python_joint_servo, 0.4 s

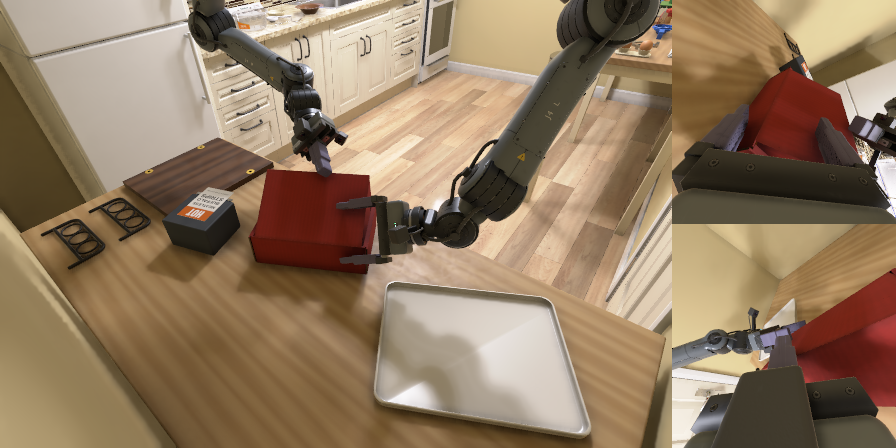R joints -14 25 -76 101 41 2 50, 233 64 1035, 77 58 -27, 27 -68 -68, 0. L joints 15 47 -66 76 -27 41 -122, 318 146 955, 10 -95 -31, -63 -30 71, 94. Torso joints 774. Base. Camera 809 366 1430, -69 -34 -64, -40 92 -6
right.servo_j([-0.246, 0.429, -1.327, 1.755, 0.716, 0.038, 0.865])
right.gripper.move(0.000)
left.servo_j([0.256, 0.823, -1.147, 1.326, -0.474, 0.713, -2.131])
left.gripper.move(0.094)
torso.move(0.774)
base.move(0.000, 0.000, 0.000)

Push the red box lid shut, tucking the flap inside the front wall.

right.servo_j([-0.336, 0.444, -1.345, 1.800, 0.748, -0.062, 0.797])
left.servo_j([0.254, 0.825, -1.146, 1.331, -0.472, 0.710, -2.130])
